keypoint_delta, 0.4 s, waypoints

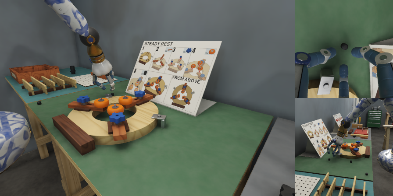R -193 222 760, 12 91 39, 98 -18 12, 33, tips 0 -25 146, 21 12 146, -21 12 146. Base. Camera 279, 0 35 94, 100 1 0

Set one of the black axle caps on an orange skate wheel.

R500507507509500501499501498t500503500i496498500m504498500 B500500500
